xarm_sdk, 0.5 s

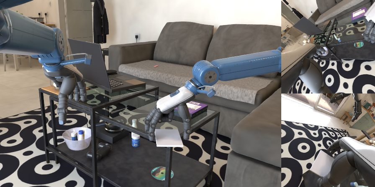R 559 -181 490, 0 0 -100, 76 65 0, 114, tips 21 0 177, 33 135 178, 9 137 178, -14 57 94, -30 55 85. L 780 99 613, 0 0 -100, -61 79 0, 136, tips 22 40 161, 30 -172 161, 6 -172 162, -18 -173 156, -40 -168 130. Camera 85 573 934, 61 -74 -30, -77 -64 2
right.set_servo_cartesian([559.3, -180.7, 490.4, -179.9, 0.1, 130.4])
right.set_gripper_position(712)
right.move_thumb(21.2, 0.3, 176.8)
right.move_index(33.2, 135.0, 178.3)
right.move_middle(9.0, 136.5, 177.8)
right.move_ring(-13.6, 56.6, 93.6)
right.move_little(-30.1, 55.2, 84.9)
left.set_servo_cartesian([779.7, 98.5, 613.1, -179.7, 0.1, -142.4])
left.set_gripper_position(850)
left.move_thumb(21.8, 40.0, 161.3)
left.move_index(30.1, -172.2, 160.8)
left.move_middle(5.9, -172.1, 161.6)
left.move_ring(-17.8, -172.8, 156.4)
left.move_little(-40.5, -167.9, 129.5)

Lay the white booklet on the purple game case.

right.set_servo_cartesian([559.6, -181.1, 476.7, -180.0, 0.2, 130.3])
right.set_gripper_position(610)
right.move_thumb(21.3, 7.1, 176.7)
right.move_index(34.2, 128.6, 178.2)
right.move_middle(8.9, 128.3, 177.8)
right.move_ring(-13.7, 56.7, 93.4)
right.move_little(-29.4, 55.4, 85.1)
left.set_servo_cartesian([779.8, 98.4, 613.1, -179.7, 0.1, -142.4])
left.move_thumb(21.8, 39.9, 161.3)
left.move_index(30.1, -171.5, 161.1)
left.move_middle(5.9, -172.8, 162.0)
left.move_ring(-17.8, -172.8, 156.3)
left.move_little(-40.4, -168.7, 129.0)
